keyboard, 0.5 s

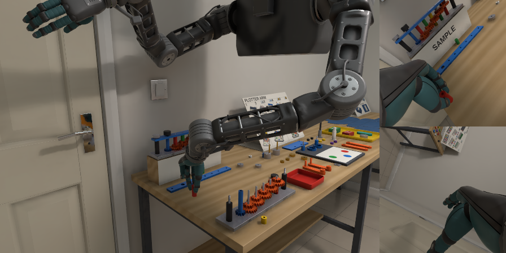R -322 -84 663, -87 44 21, -16 15 -98, 96, tips 15 -12 123, 21 106 124, 4 106 125, -13 107 122. L 6 384 777, -1 100 0, 35 0 -94, 8, tips 15 -34 124, 23 -58 126, 6 -57 125, -10 -42 57. Base. Camera 451, 0 23 97, 100 2 0

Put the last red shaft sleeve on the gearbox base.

L> d81 r43 s25 x8
